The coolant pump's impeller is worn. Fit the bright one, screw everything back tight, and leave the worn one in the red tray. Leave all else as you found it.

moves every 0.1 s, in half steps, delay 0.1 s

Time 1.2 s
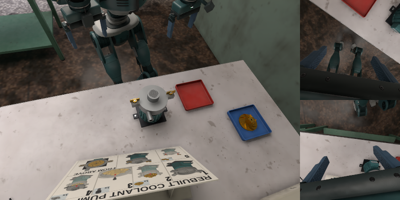C560 R452614380500600501580499560110e378570390 L538616406500600500420500440110e582574466

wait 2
R498500499501502498500
R498500496501506498500
R495498492502510497500
R495498490503514492500e488512507
R493500486504516491500e483518508
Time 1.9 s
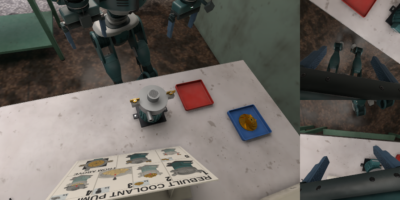C560 R451614379502600502583497556110e377572390 L539616406500600500420500440110e582574466

R491500485507520490500e484522506
R492500483508524488500e482530505
R491502480509526487500e482534505
R493504478512526486500e483536503
R494506480513528484500e484542502
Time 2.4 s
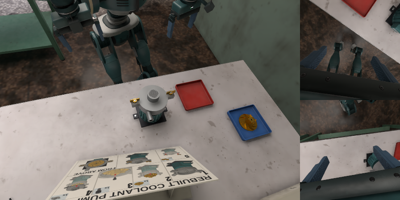C560 R449614374514599507591484537110e372579392 L539616406500600500420500440110e582574466

R498508477515530484500e488548497
R501510477517528485500e494552491
R505514477520528484500e498554489
R511516479520526484500e502554487
R519516479522524485500e509554479
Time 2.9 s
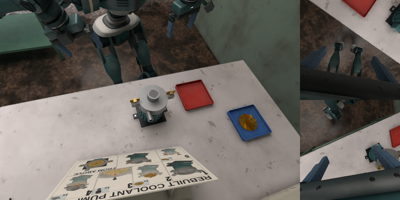C560 R450617369531594517594467509110e370592391 L539616406500600500420500440110e582574466

R528516480525522488500e515556477
R536518481525520490500e524550470 Le498496499
R544516484524518492500e533544464
R552514486525516495500e541542460
R560512489524512499500e547530457
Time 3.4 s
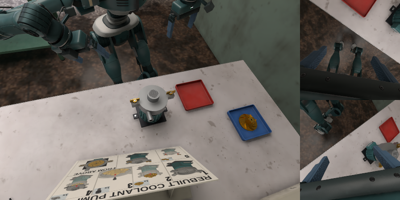C560 R458621364544585529590459484110e375605384 L538616406500600500420500440110e582574466

R563510491521510501500e552518457
R567506496518508505500e556512458
R568504499515508510500e565502456
R569500500510506514500e562488459
R568496502508506517500e566478462
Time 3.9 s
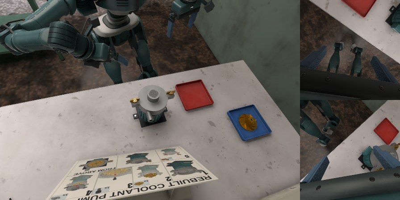C560 R475623363542581540590468470110e390610372 L538616406500600500420500440110e582573466

R564494504504506519500e562466467
R560492503500508522500e562458471
R554490502496510521500e560452477 Le500500500
R549488498492510523500e559444483
R541486496489512524500e558440488
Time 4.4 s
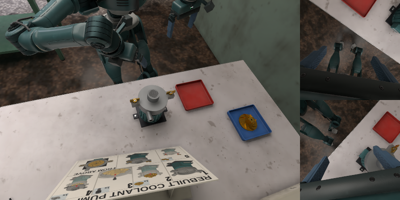C560 R490621363530587540592484464110e407601364 L538616406500600500420500440110e582573466

R536482492487514523500e551436495
R530482491484516521500e545436501
R523480486481516521500e539438506
R517478485482518520500e535440509
R514478483482518517500e530442512
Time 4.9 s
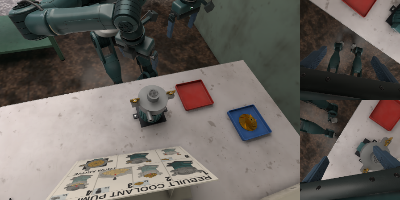C560 R499616361513596523588499452110e420584363 L538616406500600500420500440110e582574466

R509478482481516514500e523446515
R505478482482516512500e521452516
R502478482483516511500e516458515
R501478484485514509500e515464514
R500482486487512508500e513470513
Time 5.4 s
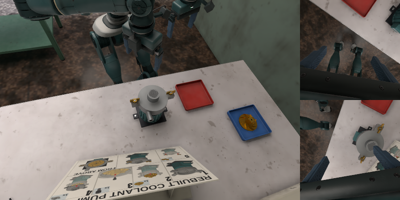C560 R501611356504600507579501439110e426571367 L538616406500600500420500440110e582574466

R499486490491508506500e510476511
R498490492493506503500e505484508
R499492494496504502500
hold
hold
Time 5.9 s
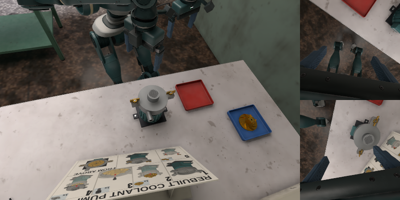C560 R501608353500600500575500434110e428566369 L538616406500600500420500440110e582574466

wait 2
B503501494
B507504482
B514507467
B519509454
B525511443
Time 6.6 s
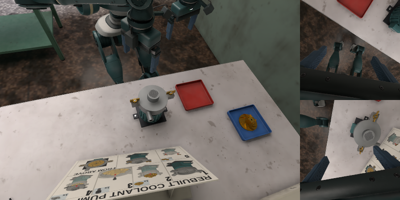C560 R497608351500600500572500431110e426565370 L537616401500600500417500444110e584574460

B528512434
B531514427
B532514424
B533514423
B532514425
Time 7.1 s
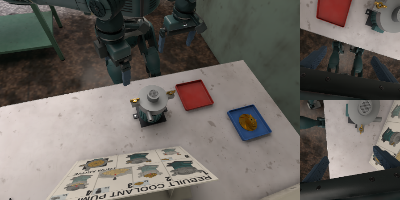C560 R479608339500600500554500416110e414566375 L530616378500600500406500465110e589574424

B530513430
B526512437
B522510447
B517508460
B511505473
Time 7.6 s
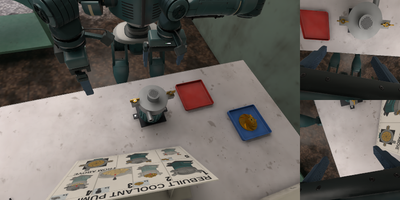C560 R457608332500600500532500405110e403566383 L516616358500600500401500489110e585574388

B505502487
hold
hold
R502500501
hold
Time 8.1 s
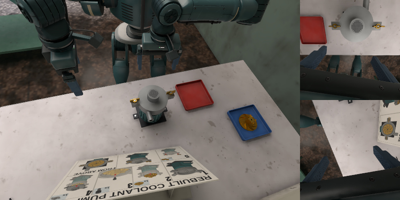C560 R453608331500600500527500404110e401566384 L513616354500600500400500494110e583574381

hold
L525502502500478500460
R504502501500500500460 L550506504500456500460
R529508503500500500460 L568508506500442500460
R557518504500500500460 L570508505500436500460
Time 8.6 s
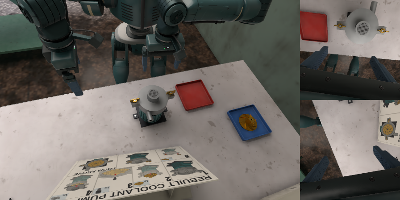C560 R453608331500600500527500404108e401565384 L518617354500600500402500479100e587574383

R585528505500498500460 L573508505500434500466
R602532505500498500466 L573508505500436500500e556500539
R608534506 L572508507500436500500e552500541
R608534506 L572506507501434498500e549502542
R608534506 L572508507501434498500e548508541
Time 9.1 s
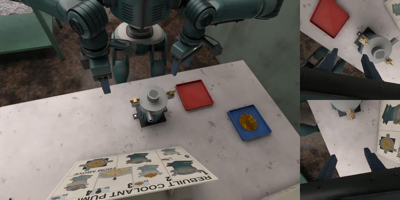C560 R475615333500600501528501404063e414565377 L537619356500600499430499428057e602574392

R604532506498498499500 L572508504500436500500e545510541
R587528506 L573508505500436500500e543510545
R566522505 L572508507500434500500
R535512501 L570508505500434500500
L570508505501436498500
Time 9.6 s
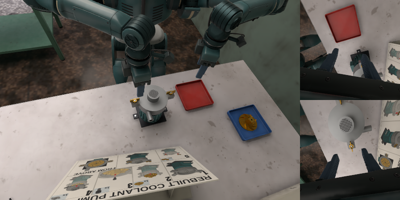C560 R499623335500600500528500404056e433567371 L556621357500600500483500402057e614577404

L564506504501444498500
L553506503500452500500
R500500500 L531504504500472500500
hold
hold
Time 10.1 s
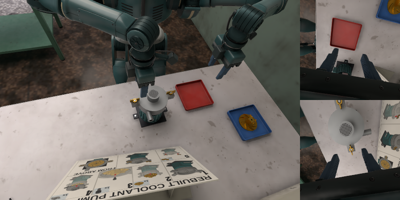C560 R500623335500600500528500404056e434568371 L570623358499600500528500404057e621581413

L498500499500500500500
R497502501500500500467
R482512495500502500500
R466524490
R471536490
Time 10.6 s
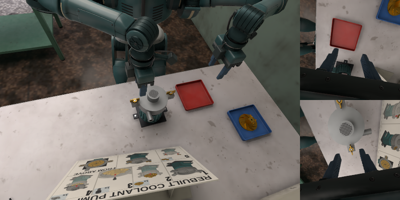C560 R499624335500600500528500404041e433568371 L570623358500600500529500404057e621581413

R486544496e489512495
R497548498
R498550499
R498548499 L500500500
R500542500
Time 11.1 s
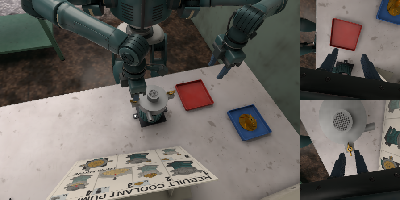C560 R495635333500600500528500404023e429572370 L570623358500600500528500404057e621581413

R500526500
hold
R500500500
R500500500500500500477
hold
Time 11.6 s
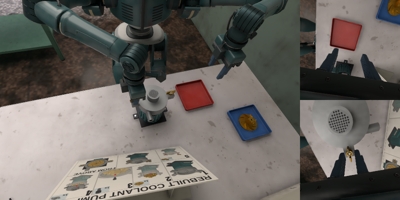C560 R495641333500600500528500404023e429575369 L570623358500600500528500404057e621581413

hold
hold
hold
hold
R501500498500494500500
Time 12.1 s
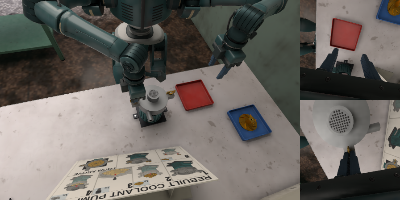C560 R495641334500600500528500404003e429575369 L570623358500600500528500404057e621581413

R501500498500456500500
R501500498500414500500
R501500498500392500500
R501500498500388500500e498512496
R500500500500386500500
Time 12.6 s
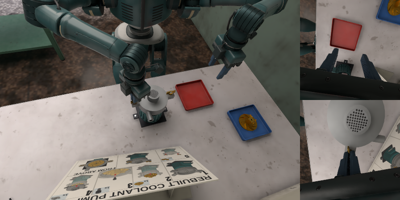C560 R495641333500600500571500429003e428578368 L570623358500600500528500404057e621581413

R500500500500394500535
R500500500500432500500
R498500499500474500500
hold
R500500500500500500500
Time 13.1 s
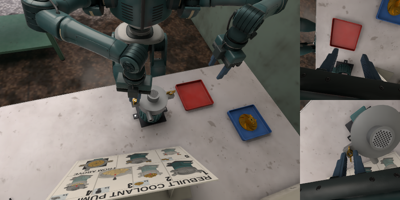C560 R495641333500600500600500493021e427580367 L570623358500600500528500404057e621581413

hold
hold
R497502501
R495504504
R486504525
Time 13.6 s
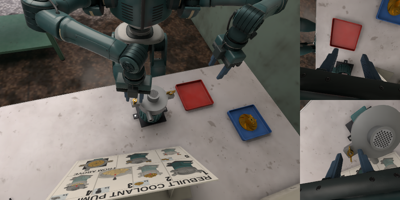C560 R494641333500600500600500493038e427580367 L570623358500600500528500404057e621581413

R477500542
R464498534
R454500508
R457500474e476498508
R468500450
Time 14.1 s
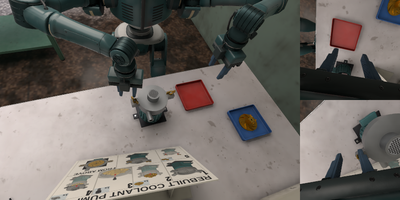C560 R487641339501600500600499493038e418580369 L571623358500600500528500404057e621581413

R495500442
R519500445
R542500472
R548500503
R539500535
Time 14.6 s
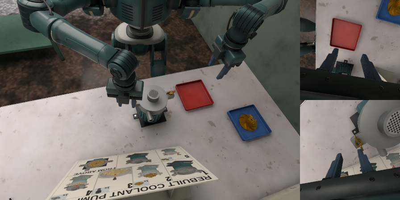C560 R489641328500600500600500493037e424581367 L570623358500600500528500404057e621581413

R523500556
R497500560
R473498549
R454498515
R452500485
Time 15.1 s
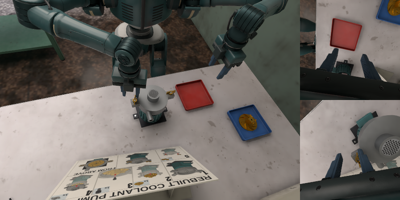C560 R490641340501600500600499493039e421579369 L570623358500600500528500404057e621581413

R465500455
R486500441e519504493
R513500444e542500487
R537500462
R548500496
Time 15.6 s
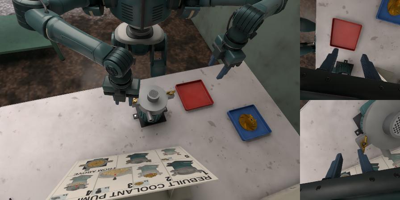C560 R486641329500600501600500493038e421580368 L570623358500600500528500404057e621581413

R546500525
R527500551
R503500562
R476498551
R459498526
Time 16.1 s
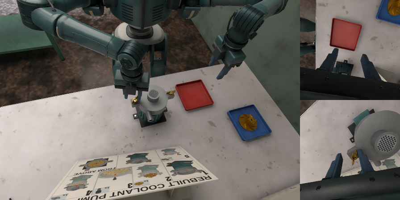C560 R492641338500600500600500493038e425579368 L570623358500600500528500404057e621581413

R453500491
R459500464
R480500444
R504500438
R531500456
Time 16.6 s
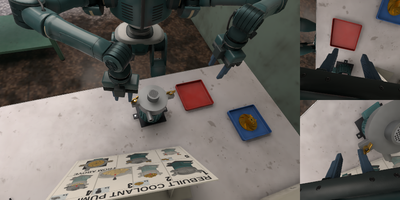C560 R485641332501600500600499493038e418580369 L570623359500600500528500404057e621581413

R546500487
R546500521e531490496
R534500544
R508500558
R483498558
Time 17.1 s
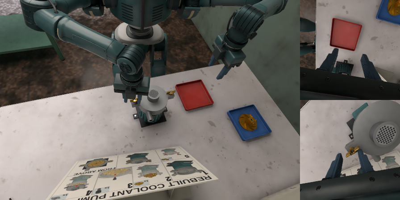C560 R493641333500600500600500492038e427580367 L570623358500600500528500404057e621581413

R463498535
R453500503
R458500470
R472500448
R501500441
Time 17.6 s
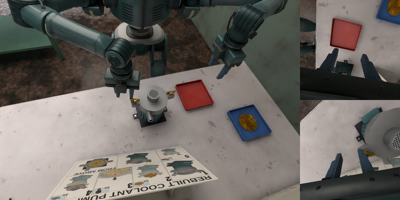C560 R485640336501600500600499493038e417579370 L570623359500600500528500404057e621581413

R526500450
R544500481
R548500510
R537500538e514488500
R523498553500500500482e498480506
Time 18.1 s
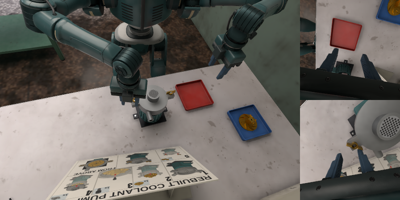C560 R492641330500600500600500493038e426581367 L570623358500600500528500404057e621581413

R514496530e498490503
R510496495e511500498
R506500483
hold
hold
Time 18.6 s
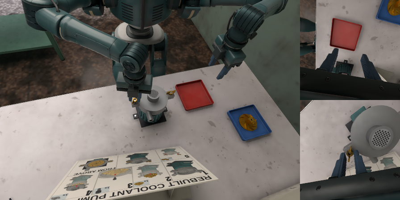C560 R495640333500600501600500492019e428579367 L570623358500600500528500404057e621581413

R499498502498500499480
R500500500
hold
hold
hold
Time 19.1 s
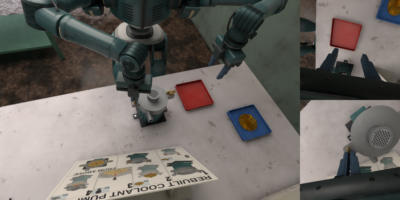C560 R495640333500600500600500492003e428579367 L570623358500600500528500404057e621581413

hold
R496480507500504500500 L475502491
R486462517500510500500 L447506479
R465466539500530500500 L420510472e453478441
R447488559500552500500 L407512468e442472436
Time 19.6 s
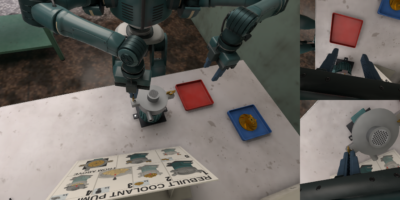C560 R493635336500600500599500487003e426577368 L563624356500600500528500404057e618580409

R441512569500564500500 L399512465
R442532570502566501500 L399512465
R451554561503566499500 L401514464
R458570549501566498500e456512516 L406514465498500499500
R464580541500566500500e466514511 L419510471
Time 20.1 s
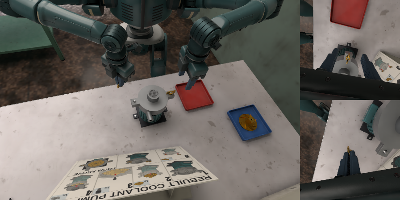C560 R479643352500600500576500435003e409575375 L537627347500600501528501404057e601575391

R468582539500566500500e474518507 L439508479
R473580535500562500500 L469504489
R477576528500556500500
R484564518500536500500
R491554511500516500500
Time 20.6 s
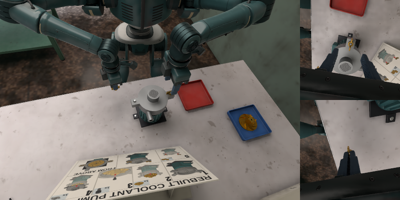C560 R471663361500600501532501405003e403580376 L527628343500600500528500404057e590574384

R497548505 L500500500
R499548502
R500546500
R500540500e508516491
R500524500e506508494
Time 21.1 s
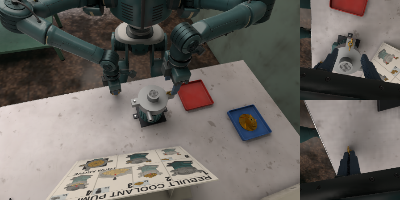C560 R470676362500600501529501404003e403587374 L527628343500600500528500404057e590574384

Re504502498
hold
hold
L511522502500502500467
L518544505500504500500
L516554505
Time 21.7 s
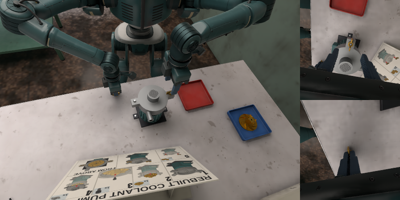C560 R470677363500600501529501404003e404588373 L527630343500600500528500404051e591575384

L506546502
L502528501
L500510500
hold
R500502500498500499519 L500500500500500500477
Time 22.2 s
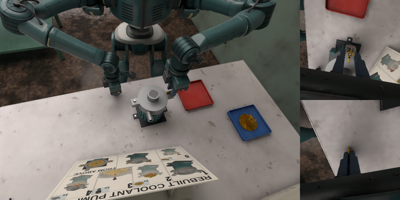C560 R470677363500600501529501404003e404588373 L529639344500600500527500404024e593579384

hold
hold
hold
hold
hold
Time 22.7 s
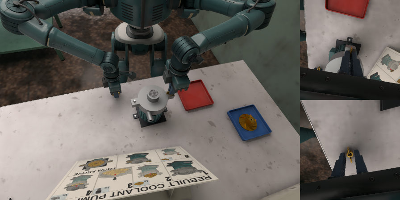C560 R470678363501600500529500404022e404588373 L529639344500600500527500404004e593579384

L500500500500492500500
L500500500500456500500
L500500500500414500500e495484504
L500500500500392500500
L500500500500388500500
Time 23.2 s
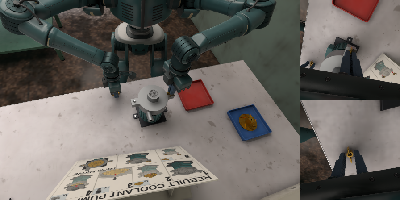C560 R470678363501600500529500404022e404588373 L529639344500600500555500416003e593578384

L500500500500388500500
L501500498498394499535e494480506
L501500498498432499500
L500500500500472500500
hold
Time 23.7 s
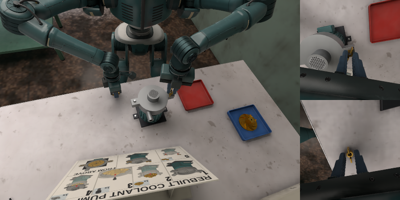C560 R470678363501600500529500404022e404588373 L529639344500600500600500490017e591574385

hold
hold
R500496500
R500476500 L503502499
R499450497 L506502494
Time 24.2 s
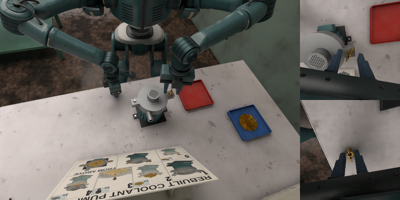C560 R470677363501600500529500404022e404588373 L529639344500600500600500492038e591574385

R496424488 L514502475
R490410475502500501540e486454522 L523500458
R484414456502500501540 L535500468
R477422440500500500540 L545500493
R474430430500500500532 L544500524
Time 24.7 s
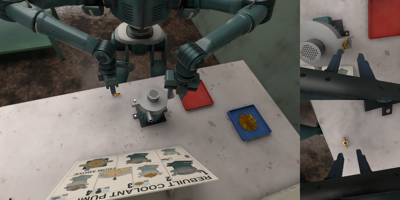C560 R468659357500600500529500404036e400579378 L534640338500600501600500492039e592575385

R473432428 L530500549
R472432426 L504500560
R472432426 L480500556
R473436428 L460500529
R474438430500500500500 L452500497
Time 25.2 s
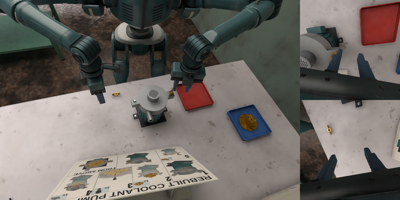C560 R462641338500600500529500404068e399576380 L538640348500600500600500493038e600575390

R480450444e522484493 L461500465e456496472
R484462459 L477500444e460500474
R492480476 L505500441
L529500452
L546500485
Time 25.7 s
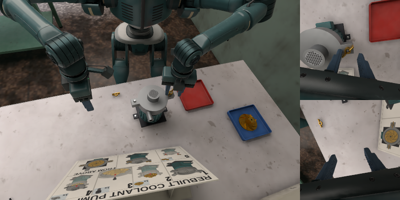C560 R457629325500600500529500404068e404573378 L531639340500600501600500492039e591574385

L548500515
L534500544
L514500559
L486498558
L464498541
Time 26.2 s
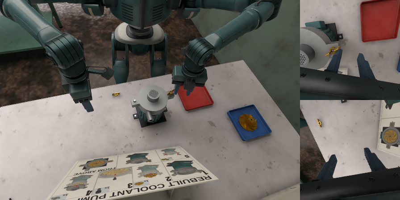C560 R457629324500600500529500404068e404573378 L540639344500600499600500493038e599575390

L452498504
L455500473
L473500449
L496500440
L524500449
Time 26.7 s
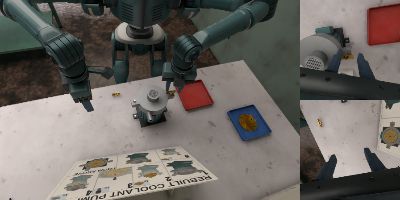C560 R457629325500600500529500404068e404573378 L531639344500600501600500492038e593574386

L542500472
L548500507e534494525
L542500535
L519500555
L494500561
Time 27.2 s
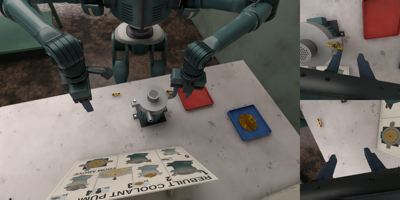C560 R457629324500600500529500404068e404573378 L539639341500600500600500492039e597575388

L469500544
L454498515
L454498482
L465500455
L491500441
